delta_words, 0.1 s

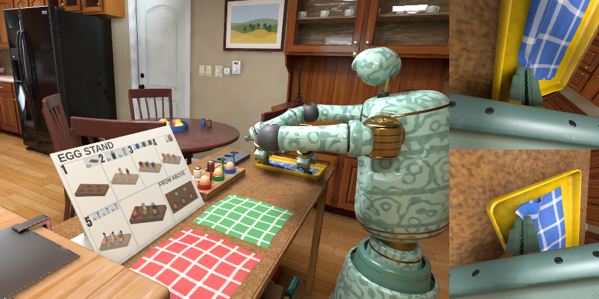R 220 444 1349, 27 82 50, 41 -57 71, 2. L 390 447 1254, 28 82 49, 41 -57 72, 2. Base. Camera 1252, 1 28 96, 100 -4 0

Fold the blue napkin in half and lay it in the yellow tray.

R left 1 down 1 tipaway 0 open 14 L left 1 tipaway 0 open 14 B500500500
